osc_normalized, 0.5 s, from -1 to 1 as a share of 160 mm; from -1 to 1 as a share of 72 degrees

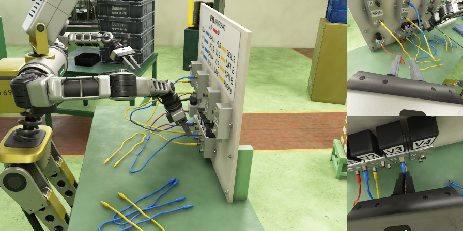R 587 -33 123, 47 1 -88, 2 -100 0, 4. L 376 339 282, 61 -61 -51, -71 -71 -1, 26. Base. Camera 384 -1331 758, 10 91 -39, 99 -9 3

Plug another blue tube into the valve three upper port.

[-0.136, 0.026, -0.010, 0.005, 0.041, -0.003, 0.99, 0.000, 0.000, 0.000, 0.000, 0.000, 0.000, 0.53, 0.005, 0.000, 0.000]
